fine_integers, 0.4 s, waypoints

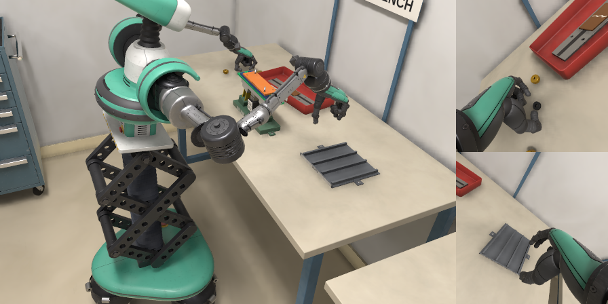R 490 -410 1074, 1 0 -100, 100 -1 1, 65, tips 15 6 125, 24 86 126, 6 87 125, -10 40 66, -21 39 59. L 609 386 866, 0 0 -100, -100 1 0, 21, tips 17 -22 107, 16 -74 108, 6 -43 74, -10 -40 66, -21 -39 59. Base. Camera -279 -1309 1750, 35 73 -58, 91 -41 2
49047,-41003,107404,22281,22032,49,6502,1545,641,12450,2375,8622,12561,634,8664,12538,-971,4012,6631,-2145,3942,5909,60940,38570,86593,-22091,22330,-60,2101,1658,-2245,10654,1638,-7358,10792,604,-4333,7445,-1005,-4014,6628,-2147,-3944,5937,0,0,0

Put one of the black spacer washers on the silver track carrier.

49053,-41004,107401,22281,22032,47,6557,1552,581,12452,2373,8641,12561,631,8683,12540,-972,4012,6637,-2135,3948,5845,60915,38497,86179,-22175,22248,-56,1892,1752,-2259,10647,1668,-6951,10759,604,-4384,7472,-1004,-4011,6649,-2147,-3844,5937,-21,-3,0
